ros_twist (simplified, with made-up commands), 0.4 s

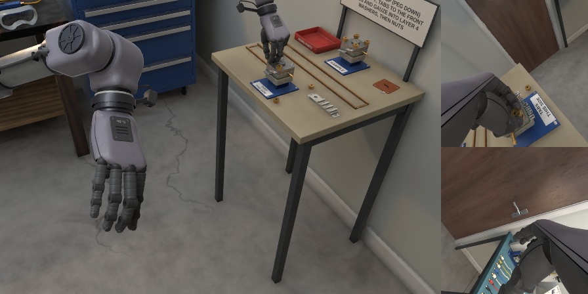R 338 -368 291, -13 -48 -87, 90 -42 10, 96, tips 15 -12 123, 26 105 124, 5 106 125, -16 106 122, -40 102 103. L 217 493 102, 0 1 -100, -86 51 0, 10, tips 14 -35 124, 22 -60 125, 5 -60 125, -12 -42 56, -28 -40 51. Base. Camera 700 -662 797, -37 65 -66, 86 52 3

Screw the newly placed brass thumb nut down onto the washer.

right_twist: {linear: {x: 0.000, y: 0.000, z: 0.000}, angular: {x: 0.00, y: 0.00, z: 0.00}}
right_gripper: {position: 0.096}
right_thumb: {thumb_x: 0.000, thumb_y: 0.000, thumb_z: 0.000}
right_index: {index_x: 0.000, index_y: 0.000, index_z: 0.000}
right_middle: {middle_x: 0.000, middle_y: 0.000, middle_z: 0.000}
right_ring: {ring_x: 0.000, ring_y: 0.000, ring_z: 0.000}
right_little: {little_x: 0.000, little_y: 0.000, little_z: 0.000}
left_twist: {linear: {x: 0.002, y: 0.000, z: 0.001}, angular: {x: 0.00, y: 0.00, z: -1.90}}
left_gripper: {position: 0.000}
left_thumb: {thumb_x: 0.000, thumb_y: 0.000, thumb_z: 0.000}
left_index: {index_x: 0.000, index_y: 0.000, index_z: 0.000}
left_middle: {middle_x: 0.000, middle_y: 0.000, middle_z: 0.000}
left_ring: {ring_x: 0.000, ring_y: 0.000, ring_z: 0.000}
left_little: {little_x: 0.000, little_y: 0.000, little_z: 0.000}
cmd_vel: {linear: {x: 0.000, y: 0.000}, angular: {z: 0.000}}
